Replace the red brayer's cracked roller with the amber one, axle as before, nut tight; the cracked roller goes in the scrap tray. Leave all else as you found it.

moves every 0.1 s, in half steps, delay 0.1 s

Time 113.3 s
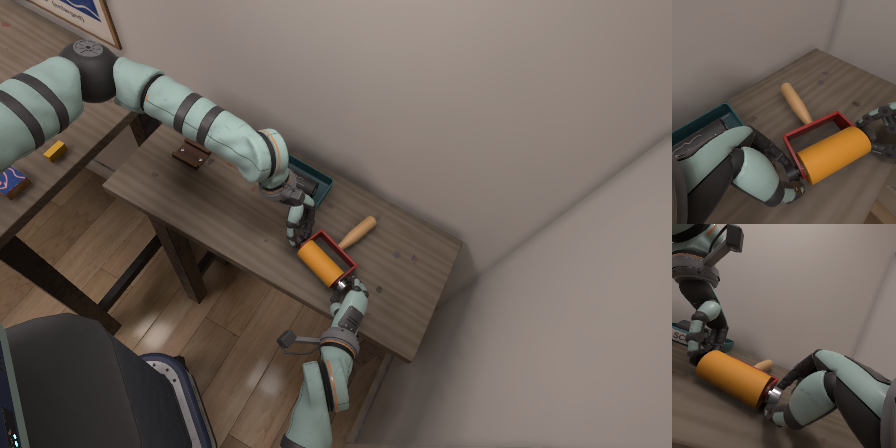C563 R530692312496575566562450560011t513522605i513556606m505536562e493682200 L509692335504575434438450440012t513479605i513444606m506464562e422638375

R500496500489500511500t500506498i500494498m500500499 L496496496513500487500t500492498i501508497m500500498
R501494501476500527500t501513497i502489496m500500497 L494496494527500474500t501486496i502514495m500500497
R503492503466500536500t501517495i502485494 L493494493537500464500t501483495i502515495
R504492504458500543500i502486495m500500497 L492496491540500458500m500500497
R504494504454500545500m500500497 L492498491543500455500i502514495m500500497
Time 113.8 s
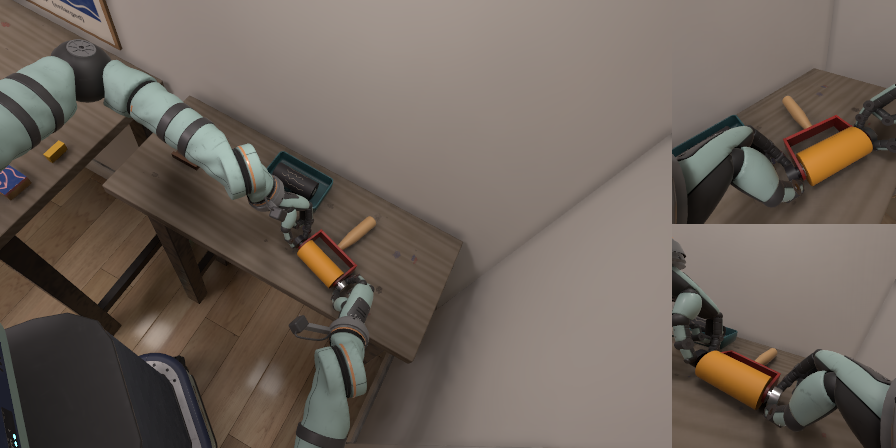C563 R530692312479584550570478568010t512522604i513553604m505536560e499676203 L509691335521585451430478432010t513477604i513446605m506464560e418640376

R504494504456498543500 L492498491544500454500
R506494503457498545500m500500497 L492500491543500453500m500500497
R506496503458500543500t502512497i502490497 L493502493542500454500t501488497i502511497m500500498
R504498504461500538500t500504499i500496499m500500501 L493502493537498461500t500496499i501504499m500500501e483554480
R503498503468500531500t500499500i500501500 L494502494530498468500t500501500i500499500e489540483
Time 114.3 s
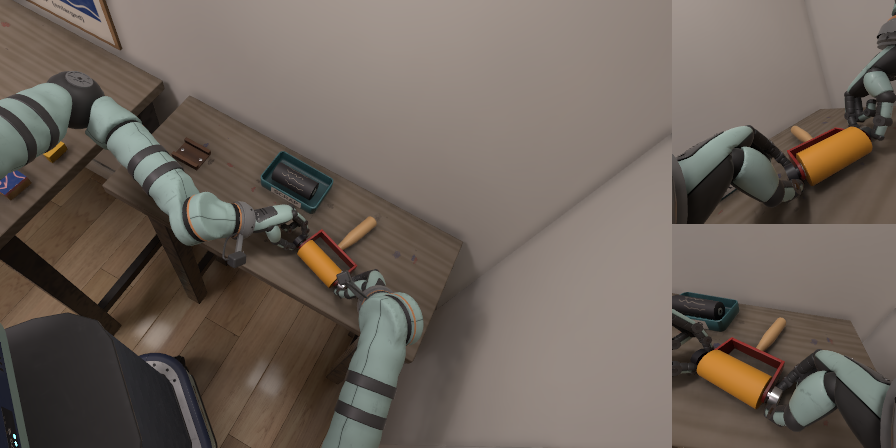C563 R530692312443581515567535565010t513522604i513554605m505536556e510658220 L508691334557581485433535435010t514477604i513446605m506464556e411654374

R500496500481500518500t500498500i500501500 L496502496519500479500i500499500
R497496497496500504500t500498500i500501500 L499500499506500494500t500502500i500499500
R499492493517502483500t500497500i500502500 L500494500487500515500t500503500i500498500
R499488490536502468500t500495500i500506500m500500501 L500488503468500534500t500506500i500494500m500500501
R493490487549500455500i500506500m500500502e486574414 L504488504454500547500t500506500i500494500m500500503e527432524
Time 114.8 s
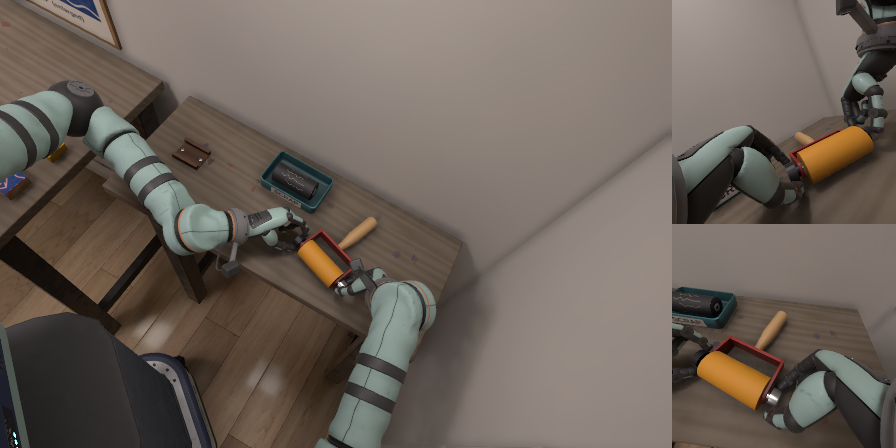C563 R531691312441580513566539564014t512519604i513556605m505536558e510653226 L508691335559580488434539436015t513480604i513442605m506464558e410658372

R489496489554500447500t500503500i500498500m500500504 L507494504448500553500t499497500i500503500m499500505e535422522
R489500491549500447500t500506500i500496500 L507498504451500550500i500505500
R490504496539500457500 L507502504460500542500
R493502498523500475500t500504500i500496500 L503500503477500525500t500496500i500505500
Rt500499500 L499498499t500499500i500505500
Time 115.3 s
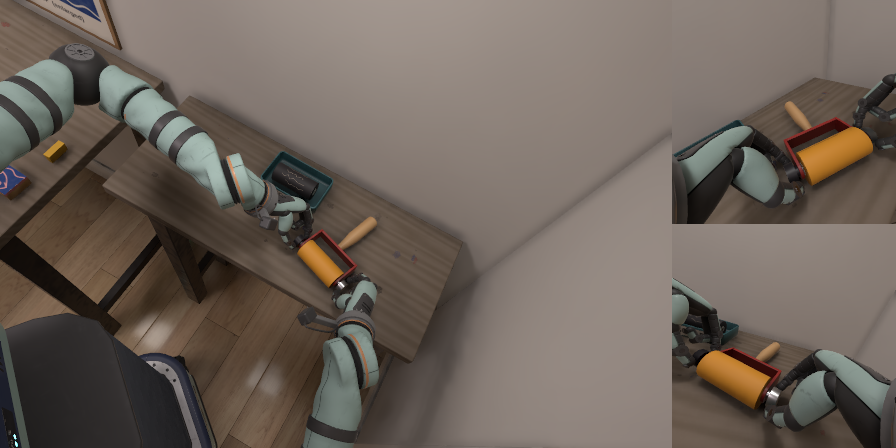C563 R530692312477585547570481569012t512522604i513557605m505536562e503672206 L509692335524585453430482431013t512479604i513443605m505464562e417642377

Ri500496500 Lt500501500i500501500
Rt501505499i501496499 L497498497500500500500t501495499i501506498m500500499
R499498499t501512497i501491497m500500498 Lt501488497i501511496m500500497
Rt502517495i502486495m500500497 Lt501483496i502515495
R499498499 Lm500500497
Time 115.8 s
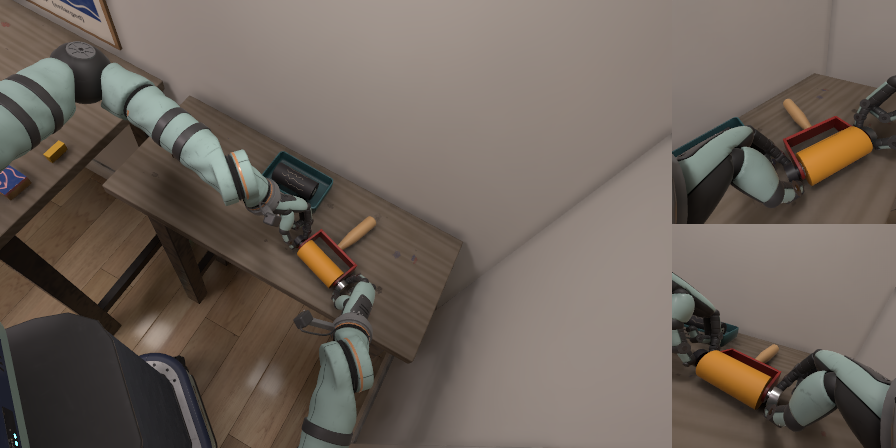C563 R530692312478585549570479568010t513522604i513554605m505536561e501674205 L509692335522585452430479432011t513478604i513446605m505464561e417641377

Rm500500497 Li502515495m500500497
R499498499t501515496m500500497
Lm500500497
Rm500500497
hold
R500498500496500504500 L497496497504500496500t501484495m500500498
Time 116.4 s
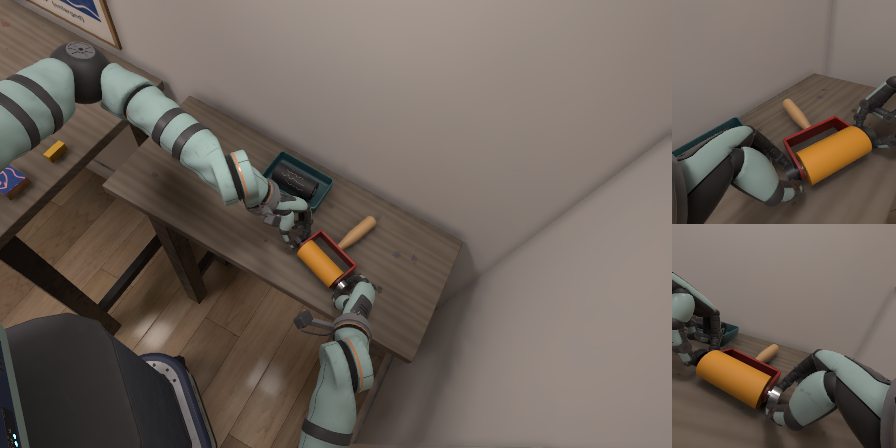C563 R530692312478585549570479568009t513523604i513554605m506537556e501674205 L508692335522585452430479432010t513477604i513446605m505464556e417641377

R500498500489500511500i502486495m500500498 L496496496511500489500
R501498501483500517500 L496496496517500483500
R501498501478500521500 L496498496520500478500i503515495m500499498
R501496501478500521500 L496498496522500476500
R501496501480500520500m500501499 L496496496519500479500
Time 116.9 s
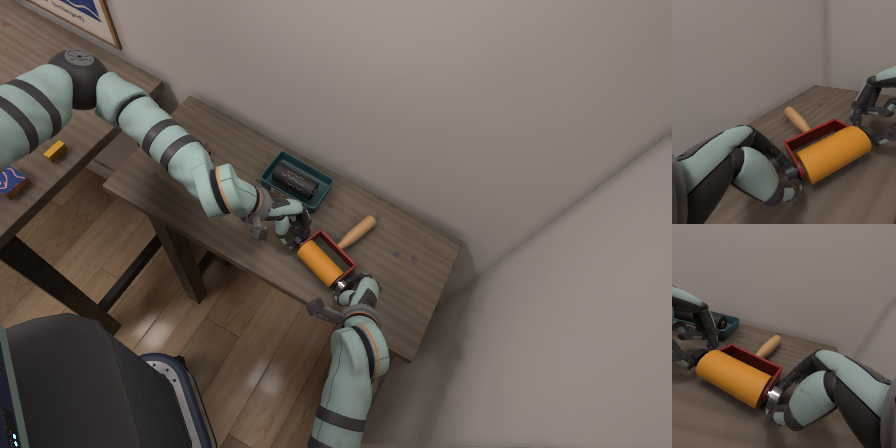C563 R530692312466587537572499570009t513523604i513554604m506537553e505669209 L508692334534587463428499430010t513477604i513446605m505463554e415644376

R500498500486500514500 L496496496514500486500
hold
hold
hold
R500498497499500501500t500508498i501493498 Lt500493498i500508498
Rt500499500i500499500 L499498499499500501500t500501500i500501500
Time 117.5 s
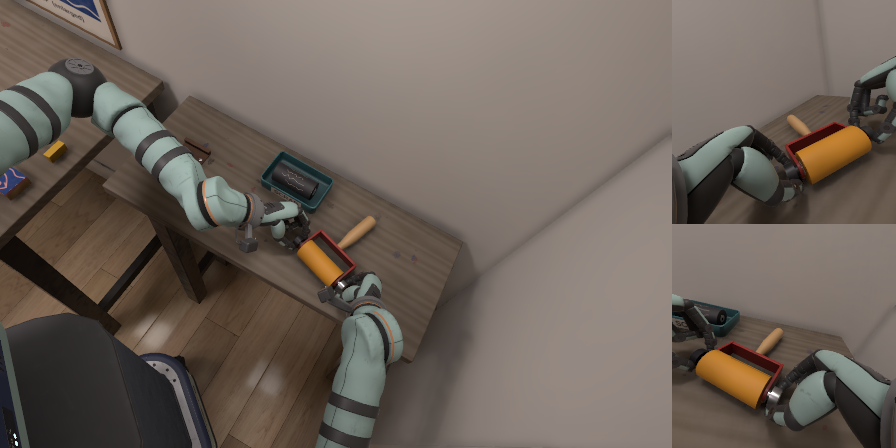C563 R530692312459586530571510569010t512523604i513554604m506538553e507664213 L508692334541586471429510431010t513477604i514445605m505463553e414648375

R499498499499500501500i500501500 Li500499500
Rt500499500i500502500 L500496500497500503500t500501500i501498500
R499494496507500493500t500498500i500502500 L500494500491500508500t500502500i501498500
R497492494516500485500t500497500i500502500 L499492501486500514500t500503500i500498500
R494494494522500479500t500494500i500506500m500499504 L500494503481500518500t500507500i500494500m500501503
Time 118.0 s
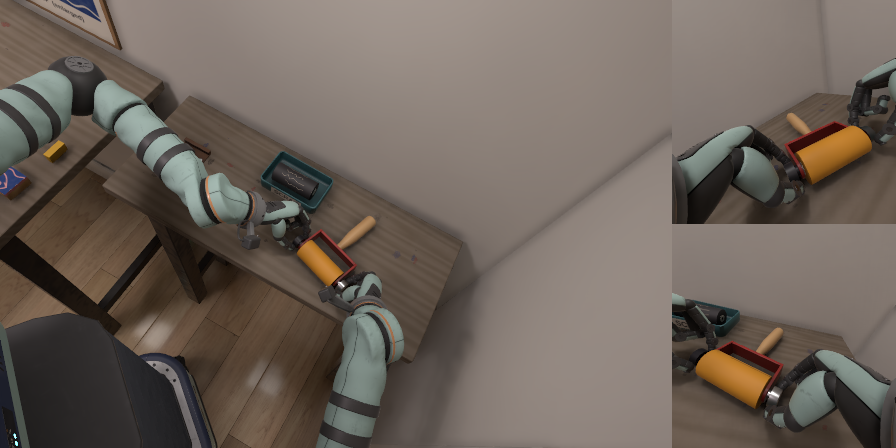C563 R530692312460586530571509570013t512521604i513556605m506538553e507665213 L508692334538586467429505430014t513479604i514443605m505463553e414647376

R493498496524500476500t500503500i500499500m500499510 L501498501481500521500t500497500i499503500m500501509
R492500497523500478500t500505500 L500498500483500520500t500495500i499505500
R494500497519500482500i500497500 L500498500484500515500t500495500i499505500e514478500
R496500499510500490500t500505500i500497500 L500498500490500510500t500496500i500501500
Rt500499500 Lt500495499i501507498
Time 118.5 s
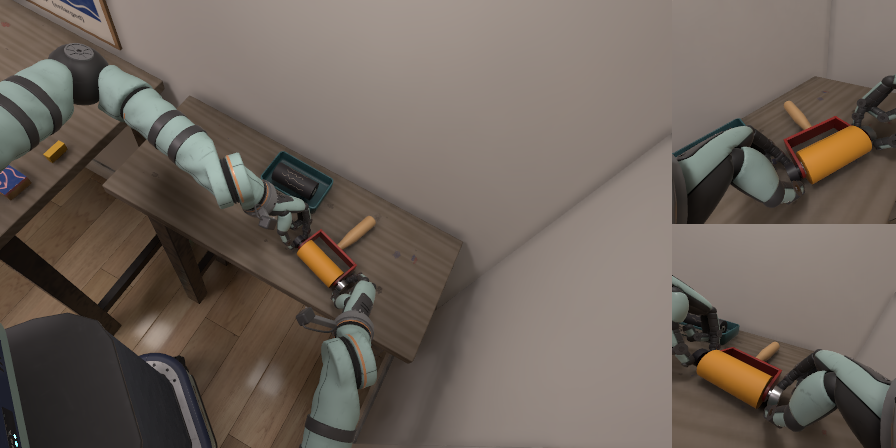C563 R530692312477585547570481569012t512522604i513557605m506536562e502673205 L508692335524585453430481431013t513479604i513443606m505464561e417641377

R499498499501500499500t501500500i500501500 Lt501489497i502513496m500500498
Rt501506499i501495499m500500499 Lt501484495i502518494m500500497
Rt501513497i502489497m500500497 Li502516495
R499496499t501516495i502485496 Li502516495m500500497
Rm500500497
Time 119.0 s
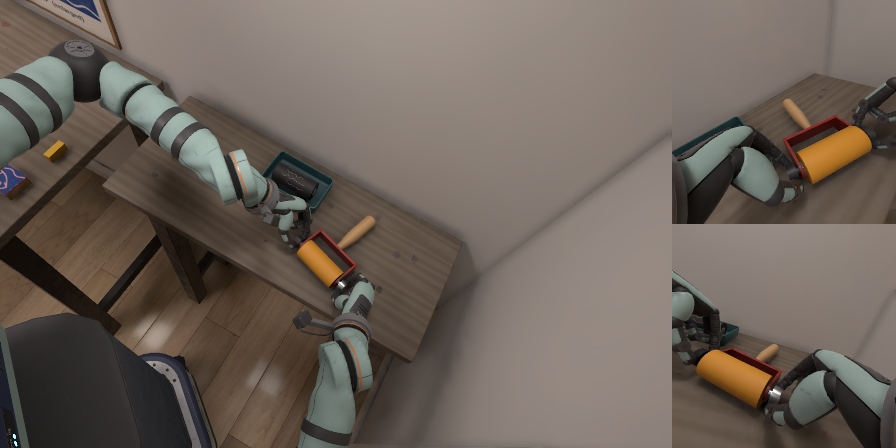C563 R530692312478585549570479568010t513524604i513556605m506536561e501674205 L508692335522585452430479432010t513477604i513445605m505464559e417640377

Rt501515495i502485495m500500497 Lm500500497
R499496499499500501500 L499498499501500499500
R499496499493500507500m500500497 L497498497507500493500
R500496500486500514500 L496498496514500486500m500500498
R501496501480500520500 L496498496520500480500
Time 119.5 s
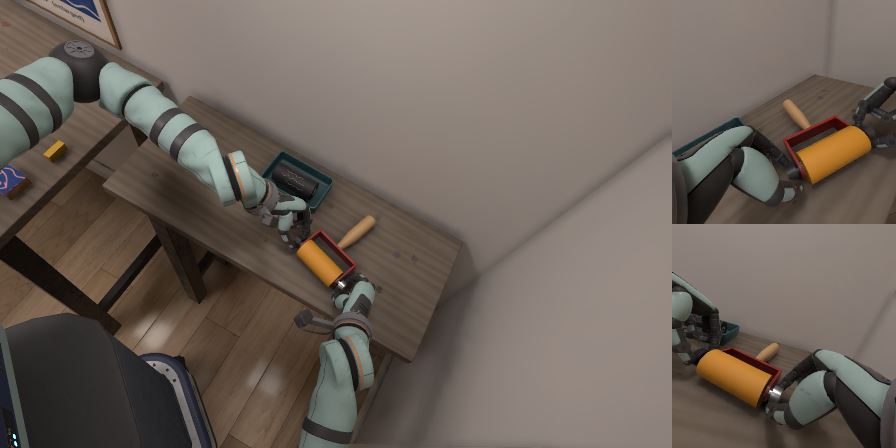C563 R530692312476585547570482569009t513524604i513555605m506537557e502673206 L508692335524585454430482431010t513477604i513445605m505464556e417641377

R503496503478500524500i502486496m500500498 L496496496522500476500
R501496501480500522500 L496496496520500478500m500499498
R500496500483500517500 L496498496516500482500
R500496500490500510500m500501498 L497498497510500490500
L497496497504500496500
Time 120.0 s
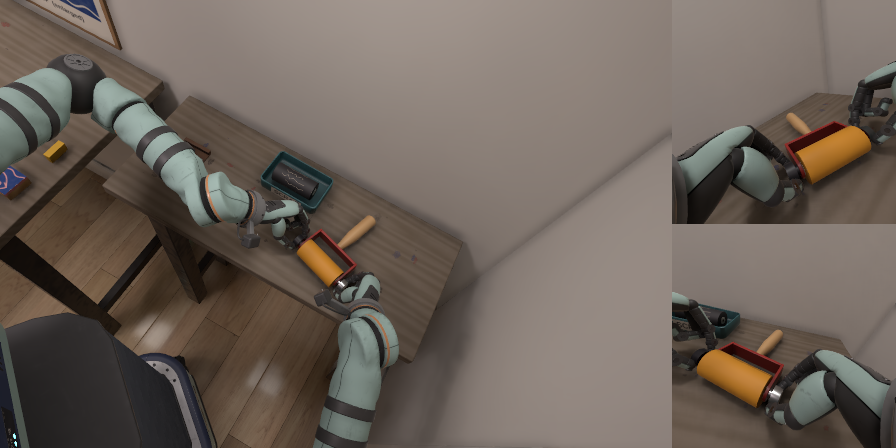C563 R530692312460586531571508570009t513524604i513555605m506537554e507665213 L508692335540586469429508430010t513477604i512445605m505463553e413647376

hold
hold
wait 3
L500498500
hold
hold
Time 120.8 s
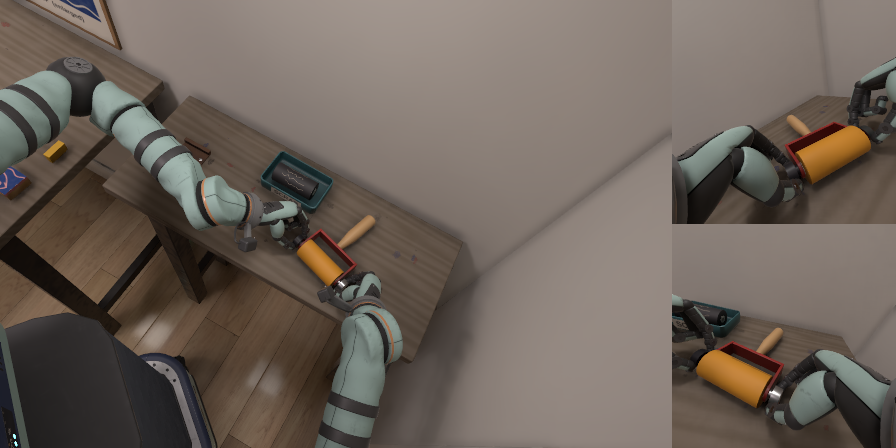C563 R530692312459586530571510569009t513524604i513555605m506538553e507664213 L508692335542586470429511431010t513477604i512445605m505463553e413648376

Rt502511497i502489497 Lt500489497i502513496
R500496497499500501500t501504499i501496499 L499496499499500501500t500496499i501504499
R500496497497500503500t500499500i500501500 Lt500501500i500499500
Rt500499500i500501500 L500496500497500503500t500501500i500499500
R497494497506500492500t500498500i500502500 L500494500491500508500t500502500i500498500
R496494496514500483500t500498500i500502500 L500494500486500514500t500502500i500498500
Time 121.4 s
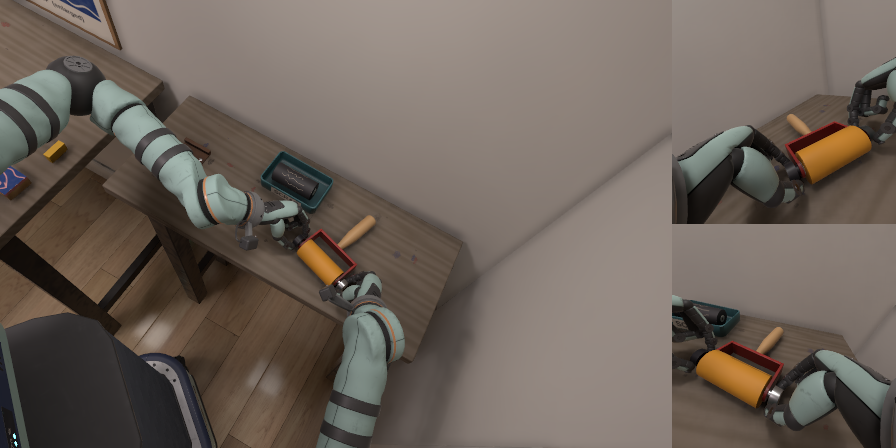C563 R530692312457586529571512569012t513522604i513557605m506538553e508664214 L508692335540586469429508430013t513478604i512443605m505463553e413647376

R496496496522498479500t500494500i500506500m500500501 L501494501483500520500t500505500i500494500m500500501
R496498496524498476500t500503500i500498500m499499510 L501496501481500521500t499498501i500504500m500501510
R496500496523500478500t500505500i500496500 L501498501481498518500t499496501
R494500497519500482500t500505500i500496500 L500498500484498515500t500495500
R496498499511500489500t500499500i500496500 L499498499490500510500i500501500
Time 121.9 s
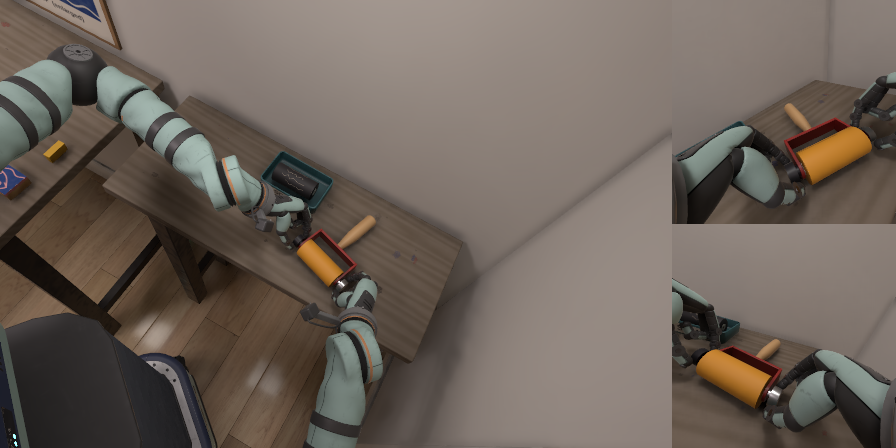C563 R530692312474586544570486570012t513522604i513558605m505536560e503671207 L508692335527585455430485430014t512480605i512443606m505464560e416642377

Rt500502499 Lt501493498i501507498m500499500
Rt501509498i501491498m500500498 L499498499t501488497i502514496m500500498
Rt502516496i502487496 Lt502483495i503518494m500500497
R499498499499500501500t501516495i502486495m500500497 L499498499501500499500t501484495
R500496500491500508500t501516495i502485495m500500497 L497496497509500492500m500500497
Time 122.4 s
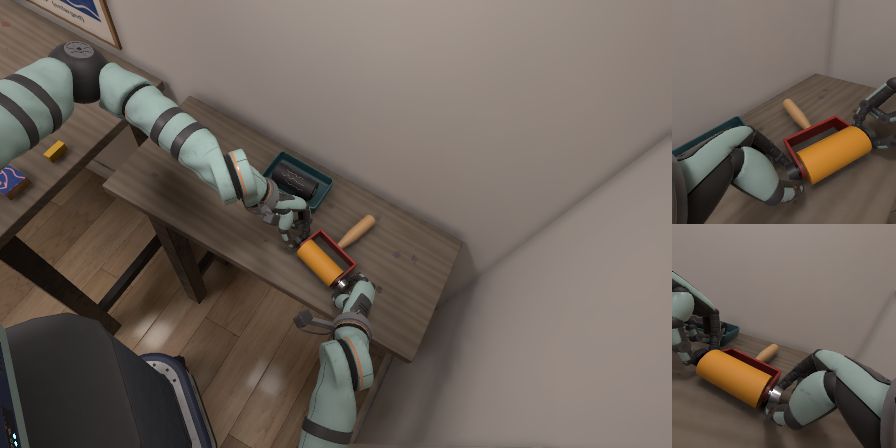C563 R530692312478585549570479569009t513524604i513555605m505536561e501674205 L508692335523584451431479431011t513477604i513445605m505464561e417641377

R500496500486500514500 L496496496516500485500t501484495
R501496501480500520500m500500497 L496496496520500480500m500500497e496514499
R501496501478500524500t502516495 L496496496523500478500
R501496501480500522500 L496496496522500479500
R501496501483500517500m500500497 L496496496516500482500m500500497
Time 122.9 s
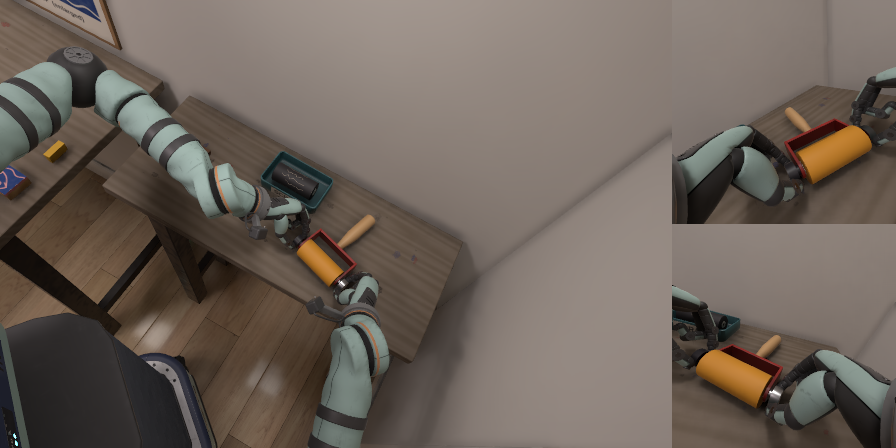C563 R530692313465586537571499570009t512524604i513555605m505537557e506668210 L508692335535587464429499430010t513477604i513445605m506464557e415644376

R500496500490500510500 L497498497509500489500
hold
Rt503517495i502486496m500501498
Lm500499499
hold
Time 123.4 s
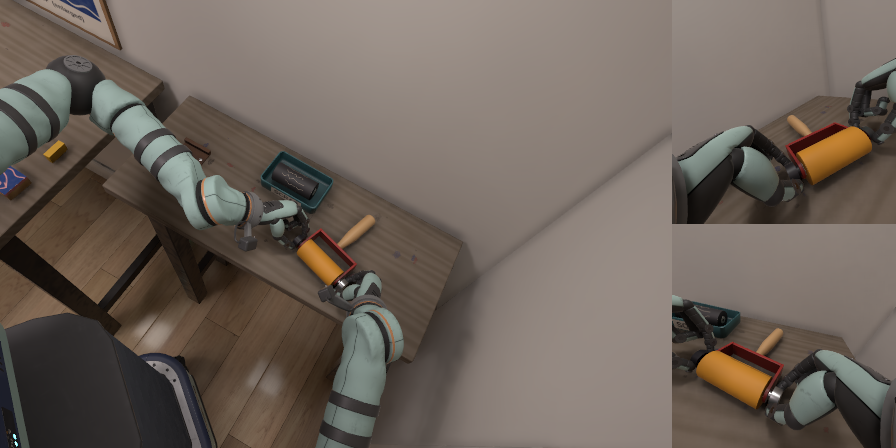C563 R530692313458586530571510570009t512524604i513555605m505537553e508664214 L508692335542586470429510430010t513477604i513445605m506463554e413647376

Rt502513496i501490497 Lt500488497i501513497
R499498499499500501500t501504499i501496499 Lt500496499i500504499
Rt500499500i500501500 L499498499500500503500t500501500i500499500m500501501
R499500499497500503500t500499500i500501500 Lt500501500
R499498499499500501500t500498500i500502500 L500498500497500503500t500502500i501499500
R497494497506498492500t500498500i500502500 L500496500491500508500t500502500i501498500
R497492494514498483500t500493500i500506500m500499502 L500494500486500514500t500506500i500494500m500500501
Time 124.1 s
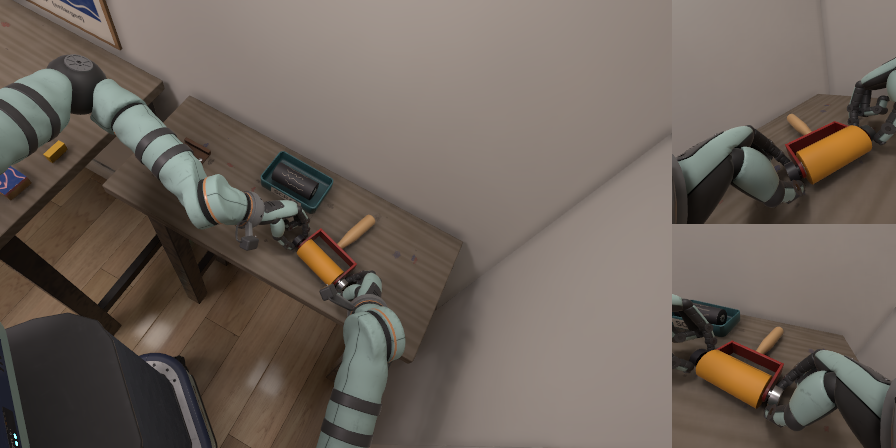C563 R530692313457586529571512570013t512522604i513557605m505538553e508664214 L508692335540586469429508430013t513479604i513443606m506464554e414647376

R497496494522500479500i500506500m500499505 L500494500481500518500t500507500m500500504
R496498496524500476500t501504500i500498500m500499509 L501496501480498520500t499497500i499504500m500500508
R493498496523500478500i500496500 L503498500481498518500i500506500
R494500497519500482500i500496500 L503498500486500517500i500506500
R496500499511500489500t500505500i500496500 L500498500491500508500t500495500i500507500
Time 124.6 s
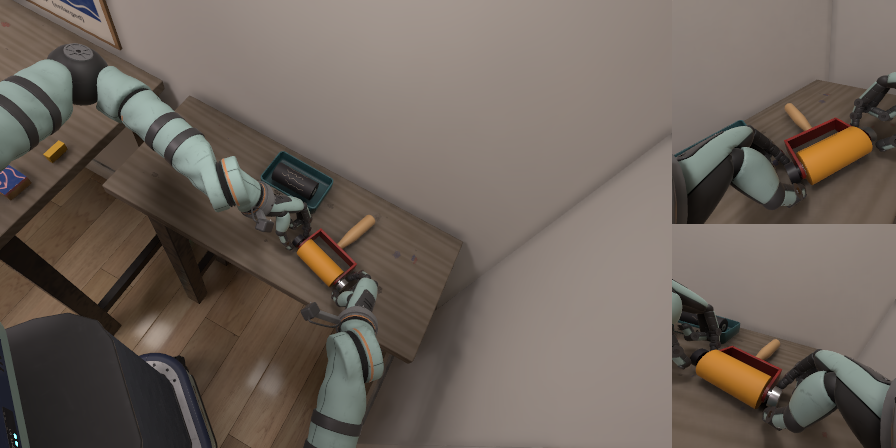C563 R530692312474586544570486570014t513521605i513559605m505536560e503671207 L508692335527585455430485430015t513481604i512442606m506464561e416642377

Rt500499500 L499498499497500503500t500496500i500506500
Rt500499500i500499500 Lt501497500i501505499
Rt501506498i501495499 Lt501490497i502511496m500500498
R499496499t501514496i501488497m500500498 Lt502483494i503517493m500500497
Rt501519494i502483494m500500497 Lt502481494i503518493
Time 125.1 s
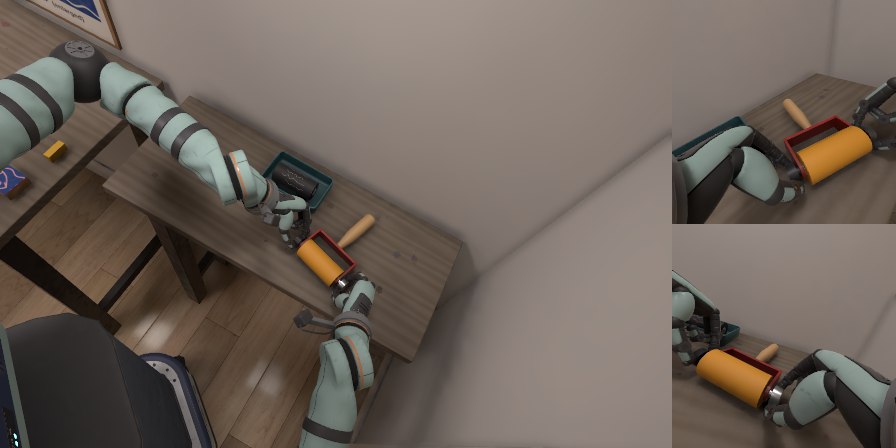C563 R530692313478585548569479569011t513523604i513557605m505536562e502674205 L508692335523585452431479431011t513478605i513446606m506464562e417641377

Lt501480494i503519493m500500497
R499494499t502518494i503483494m500500497 Lm500500497
hold
Rm500500497 Lm500500497
hold
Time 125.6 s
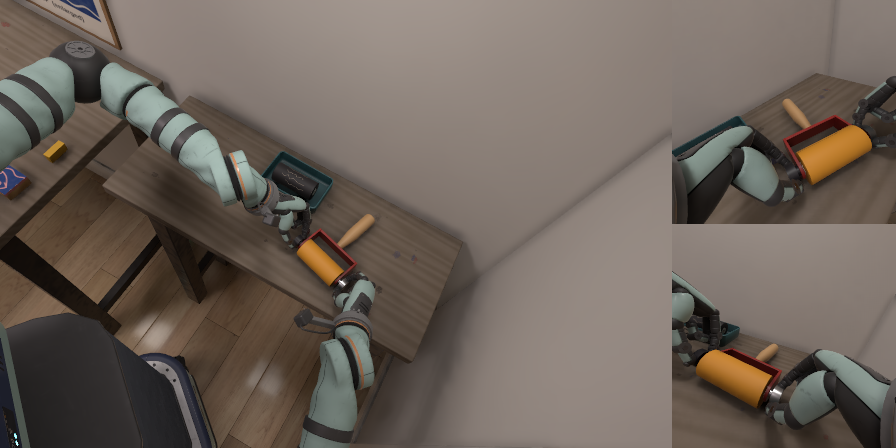C563 R530692313478585548569479569008t513525604i514555605m505536558e502674206 L508692335523585452431479431010t513477604i513446605m506463557e417641377

hold
R499494499494498508500m500500498 L497496497507500493500m500500498
R500494500486498517500 L496496496516500485500
R501496501480500520500 L496496496520500480500
R501496501477500522500m500501498 L496496496523500478500m500499499
R500496500478500521500 L496496496520500478500e494520494
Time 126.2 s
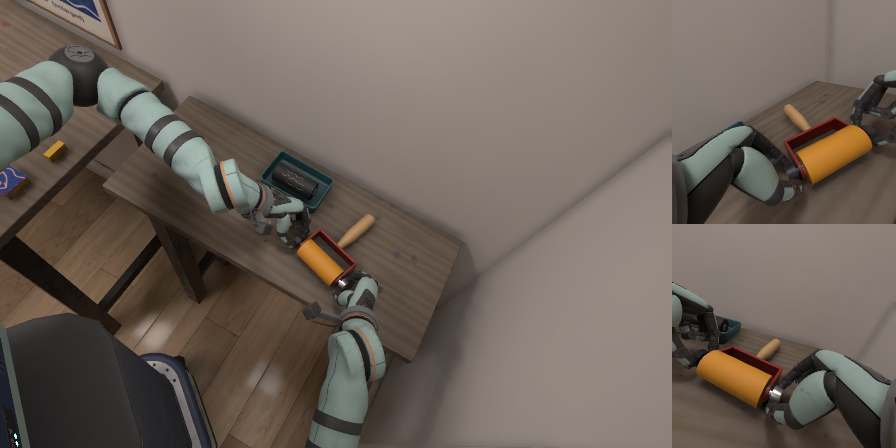C563 R530692313469586540570492571008t513524604i514555605m505536555e505669209 L508692335531586460430493429010t513477604i513446605m506463554e416643377

R500496500483500517500 L496496496516500482500
R500494500490500510500 L496496496511500489500
hold
hold
hold
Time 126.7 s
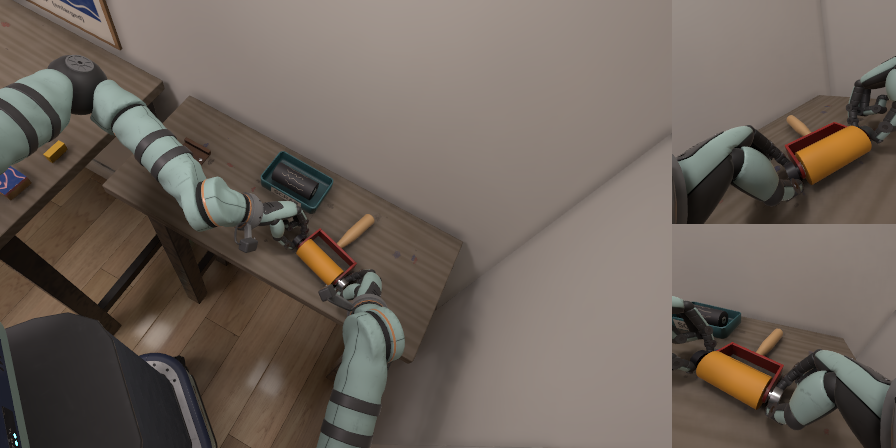C563 R530692313458586529570510570009t512524604i514555604m505537553e508663214 L508692335542586471430511429010t513477604i513446605m506462553e414647376

Rt502510498i501492498 L500498500499500501500t501490497i502510497
R497498497499500501500t501500500i500499500 Lt501500500i500501500
R499498499497500503500t500499500i500501500 L499496499499500501500t500501500i500499500
R499498499t500499500i500502500 L499496499497500503500t500502500i500499500
R499496496506498492500t500498500i500502500 L500496500493500507500t500502500i500498500
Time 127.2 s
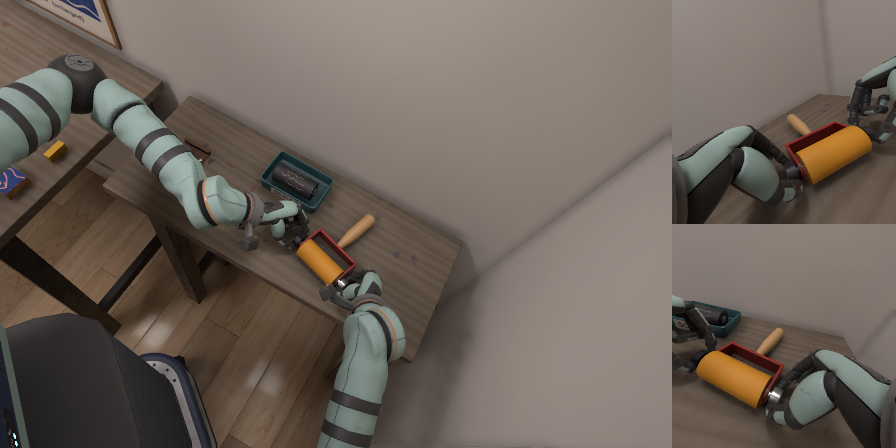C563 R530692313457586529570512570011t512522605i514556605m505537553e508663214 L508692335541586470430509429012t513478604i512444606m506462553e414647376

R497494494514498483500t500498500i500503500 L499494501487500513500t500503500i500498500
R497494494522500479500t500493499i500506500m500499503 L500494500481498518500t500508500i500492500m500501503
R496498496526500478500t501504500i499500501m500499510 L500496500478498521500t499497500i500505500m499501509
R494500497523498478500i499497500 L501498501480500520500t500494500
R494500497519498482500t500505500i499497500 L501498501484500515500t500494500
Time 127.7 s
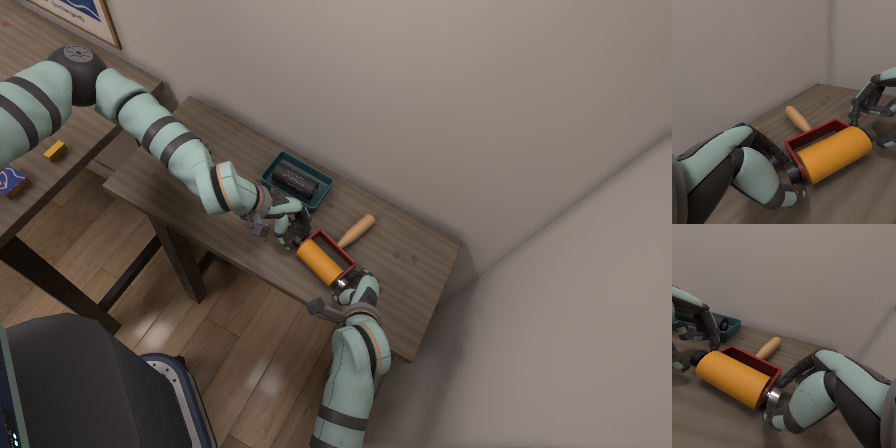C563 R530691313470586541570491571017t512519604i514561605m505536556e505669208 L508692335530586459430490429019t513483605i512440606m506464556e416642377

R496498499511500489500t500502500i500495500m500501502 L500498500491500508500t500495500i500503499
Rt500499500 Lt501493498i502509497
Rt501506499i501495499m500500499 Lt502486496i503516495m500500498
Rt501514496i501489496m500500497 Lt502480493i504522492m500500497
Rt502520493i502484494 Li503520493
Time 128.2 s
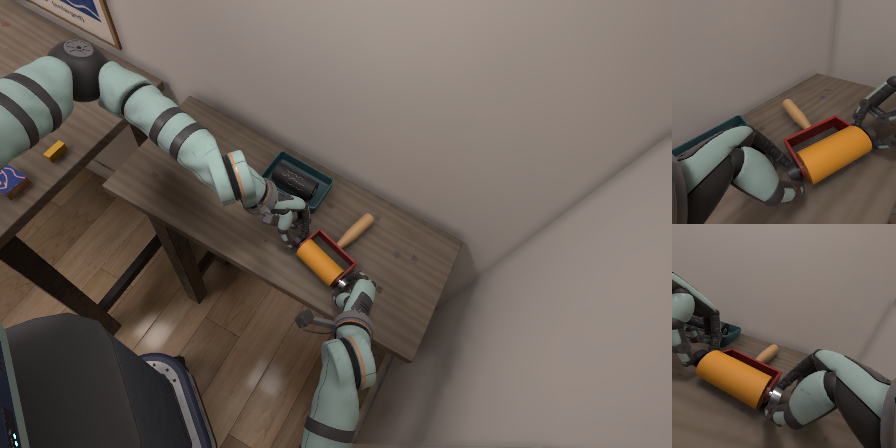C563 R530692313477585548568479570011t513523605i513556606m505537562e502673206 L508692335524584452432479430011t513478605i513446605m505463562e417640377

Rm500500497 Lm500500497
Ri503484495m500500497
Rt502518494 Lm500500497
R499496499496500504500m500500497 L497496497504500496500
R500496500489500511500i502483494 L497496497513500490500
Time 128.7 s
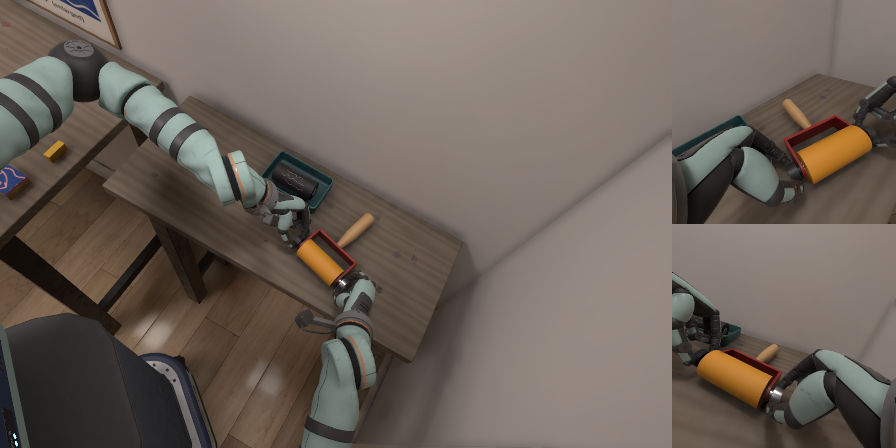C563 R530692313477585548568479570008t513525604i514556605m505537558e502673206 L508692335524584452432480430010t513478604i514446606m505463557e417640377

R501496501483500517500 L496496496517500483500t502481494m500500498
R501496501478500521500m500500498 L494496494522500479500
R501496501477500522500 L494496494522500479500
R501496501480500520500 L496496496520500480500m500499498
R500496500486500514500i501485495m500501498 L497498497514500486500
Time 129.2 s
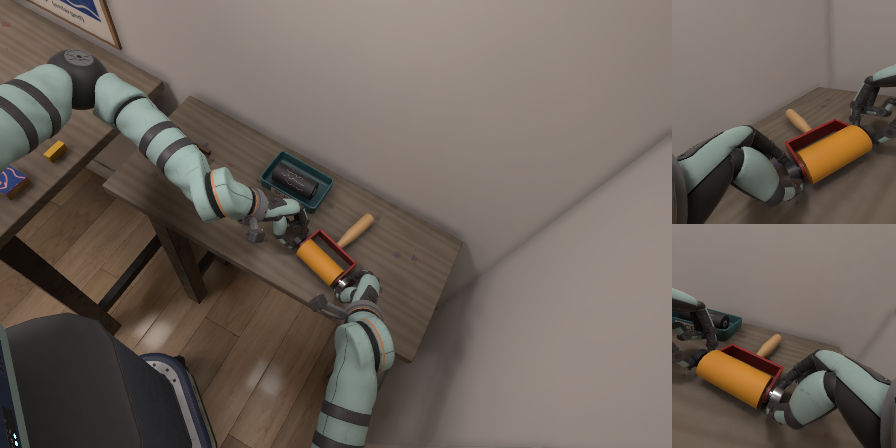C563 R530692313463587534570501572009t512524604i514555604m505537555e507666211 L507692335537587466430502428009t514477604i514446606m505463555e415645376

L499498496
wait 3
Lt500483495i502521492
hold
hold
R503498494t504519494 L506498497501500499500e510496499
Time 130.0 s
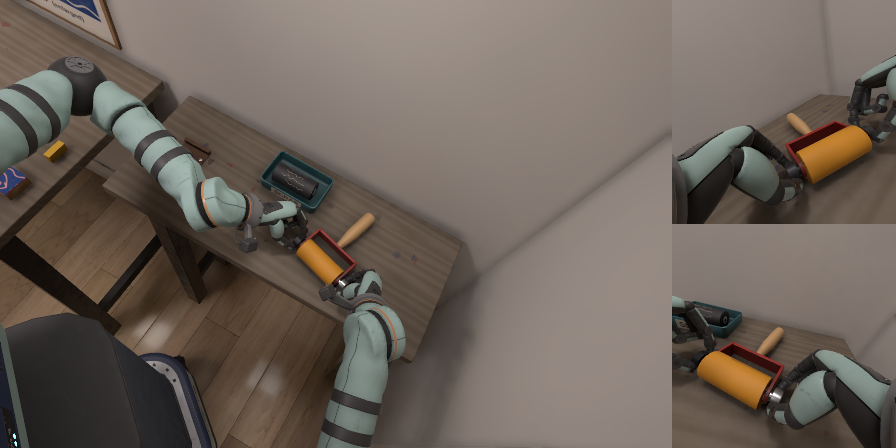C563 R530691313458586529569510571009t512524604i513554604m505538553e508663214 L507692335542586471431510429010t514476604i512446606m505462553e414648376

R510500490500502500500 L513496493501502499500
R519500485500504500500 L521496488500504500500
R526498478500506500500 L531496483500506500500
R533498474500508500500 L540496481501508499500
R534500472500510500500 L543498481501508499500
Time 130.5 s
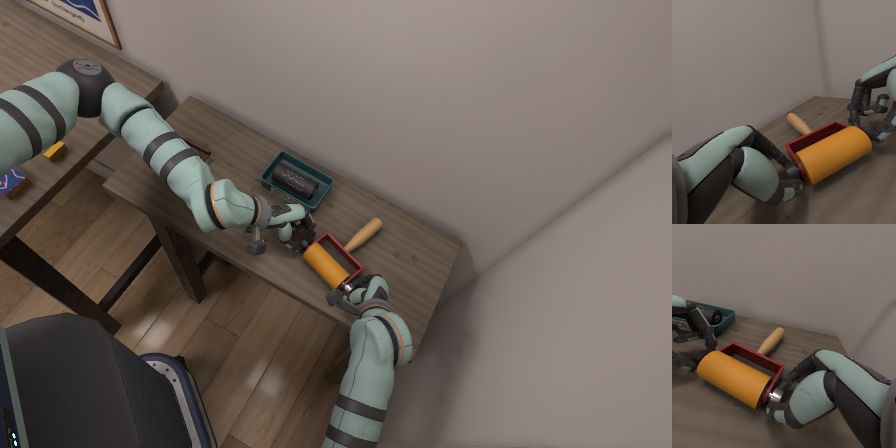C563 R534691310459586530571510569009t512524604i513554604m505538553e509663212 L512692333541586470428510431010t513477604i512446606m505462553e418647374

R536500471500510500500 L544496479501510499500
R536500471500510500500 L543496478500510500500
R533500474500508500500 L538496479500508500500
R527500476500508500500 L534496483500506497500
R520500483 L524496488500504497500
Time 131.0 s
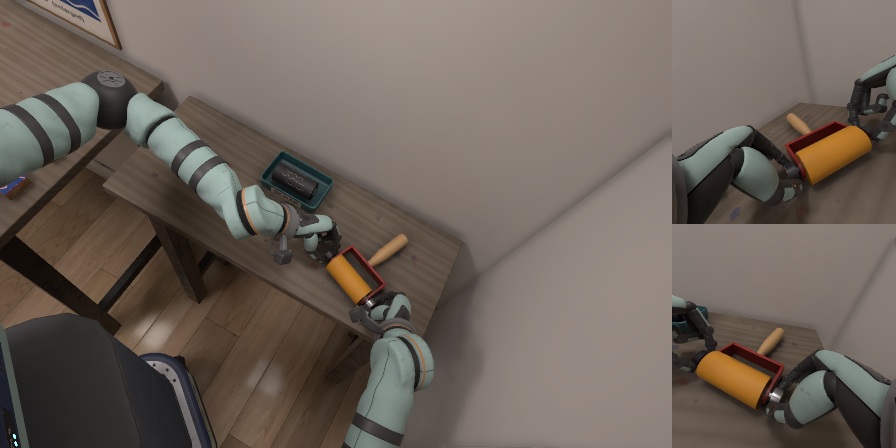C563 R544691304461586533577510563009t512524604i513554604m505538553e510662208 L524692328538586467423510437010t513477604i512446606m505462553e428648370

R511500489500504500500 L514496492
R504498493 L507498496500502500500
hold
hold
R499500499
